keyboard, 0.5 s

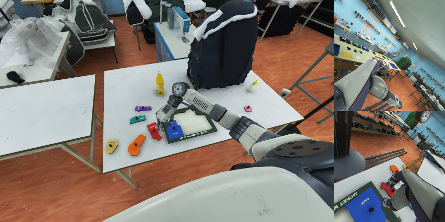R -5 630 385, 0 100 -4, -78 -2 -63, 36, tips 15 21 124, 24 72 125, 6 72 125, -10 41 63, -21 39 58. L -659 76 -186, -98 15 -9, -7 12 99, 96, tips 15 12 123, 21 -106 124, 4 -106 125, -13 -107 122, -28 -104 102. Head -24 52. Camera 711, 0 79 61, 100 0 0

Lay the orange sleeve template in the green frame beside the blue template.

R> a111 f3 s53 i2 e1 ring 0 -1 1 little 0 0 1
